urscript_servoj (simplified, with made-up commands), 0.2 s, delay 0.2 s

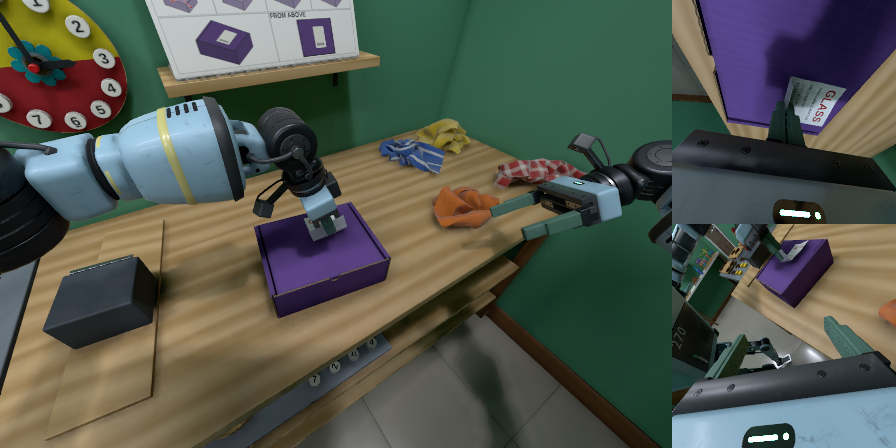R joints 93 56 -51 72 134 -90 -54, 556 -310 943, -6 90 -43, 91 -13 -40, 105. L joints 126 19 -94 82 -86 70 -5, 595 15 889, 14 -27 -95, 93 37 3, 0. Torso joints 344. Base. Head 0 43. Camera 219 1 1249, 73 0 -68, 0 -100 0
right: servoj([1.6234, 0.9822, -0.8821, 1.2560, 2.3456, -1.5672, -0.9345])
right: rq_move(11)
left: servoj([2.1949, 0.3248, -1.6443, 1.4301, -1.5004, 1.2251, -0.0915])
left: rq_move(254)
set_torso([0.344])
set_base([0.000, 0.000, 0.0000])
set_head([0.0009, 0.7518])

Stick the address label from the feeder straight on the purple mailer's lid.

right: servoj([1.6266, 0.9766, -0.8837, 1.2477, 2.3433, -1.5704, -0.9351])
left: servoj([2.1495, 0.3226, -1.6584, 1.4113, -1.5185, 1.1935, -0.1122])
left: rq_move(255)
set_base([0.000, 0.000, 0.0002])
set_head([-0.0021, 0.7506])
